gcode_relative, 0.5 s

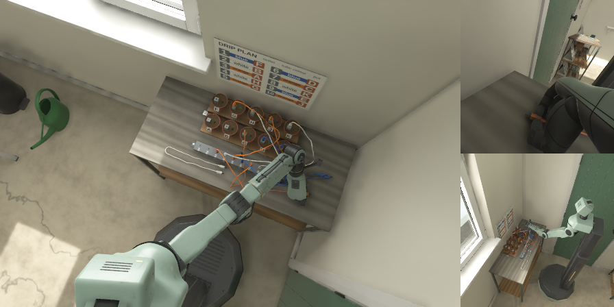R 532 -389 -2, 7 -37 -93, -98 -18 0, 0, tips 23 41 128, 25 67 130, 8 52 85, -13 49 75. Base. Camera 230 -150 1519, 22 10 -97, 38 -93 0

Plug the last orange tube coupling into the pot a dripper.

G91 G1 X0.0 Y0.7 Z41.9
M100 (thumb) 0.2 -4.3 2.5
M100 (index) -0.5 3.2 1.9
M100 (middle) 0.0 0.1 -5.9
M100 (ring) 0.0 1.0 -3.8
